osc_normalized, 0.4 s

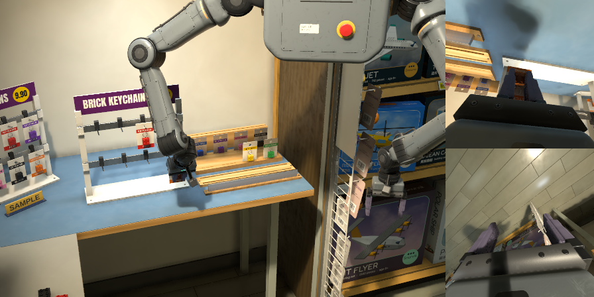R 49 -240 27, 0 0 -100, 0 100 0, 94. L 104 476 76, 54 28 -79, -46 89 0, 23. Base. Camera -1506 30 992, 89 16 -44, 17 -99 -1

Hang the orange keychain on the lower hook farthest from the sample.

[0.000, 0.000, 0.000, 0.000, 0.000, 0.000, -1.00, 0.010, 0.099, 0.001, 0.000, 0.000, 0.000, 0.65, 0.000, 0.000, 0.000]
